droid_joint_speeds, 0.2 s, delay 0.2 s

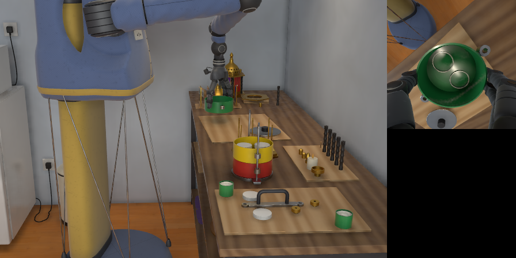R joints 100 -15 -108 107 -68 2 147, 454 314 113, 1 2 -100, 45 89 2, 135, tips 0 -79 178, 15 78 179, -15 79 178. Torso joints 744. Base. Camera 753 -2024 677, -17 94 -29, 98 18 0

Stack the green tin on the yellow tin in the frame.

[0.20, 0.27, 0.19, 0.24, -0.10, 0.19, -0.01, 0.21, 0.000, 0.000, 0.000, 0.000, 0.000, 0.000, 0.000, 0.000, 0.000, 0.005, 0.000, 0.000, 0.00]
